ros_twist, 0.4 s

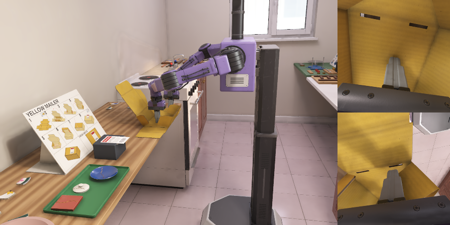R 457 -134 880, 1 46 -89, -100 3 0, 0. L 505 9 855, 0 0 -100, 100 -3 0, 0. Base. Camera 30 1652 1439, 23 -93 -30, -97 -22 -5

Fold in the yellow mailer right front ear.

right_twist: {linear: {x: 0.008, y: -0.081, z: -0.002}, angular: {x: -0.10, y: -0.06, z: -0.03}}
right_gripper: {position: 0.000}
left_twist: {linear: {x: 0.000, y: 0.000, z: 0.000}, angular: {x: 0.00, y: 0.00, z: 0.00}}
left_gripper: {position: 0.000}
cmd_vel: {linear: {x: 0.000, y: 0.000}, angular: {z: 0.000}}
